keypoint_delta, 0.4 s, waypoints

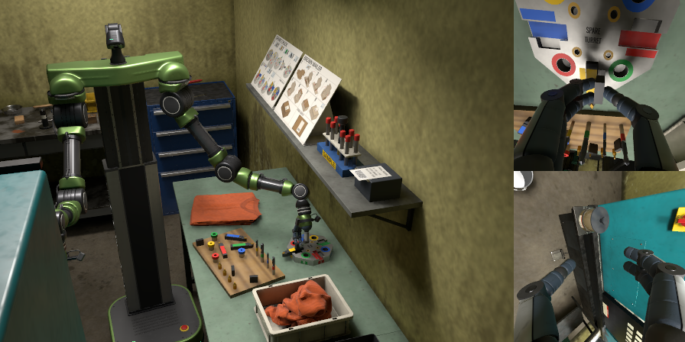R -635 1057 1208, 17 74 -65, 20 -67 -71, 70, tips 0 -44 146, 12 43 147, -12 43 147. L 174 1304 1827, -15 99 -1, 41 5 -91, 8, tips 0 12 145, 12 -13 147, -12 -12 147. Base. Camera 1386, -1 46 89, 100 1 0

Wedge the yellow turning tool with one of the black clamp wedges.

R500500500499503503501497497t500499500i500501500m500501500 L500510501497499506504500492t500487495i500513495m500513495 B500500500
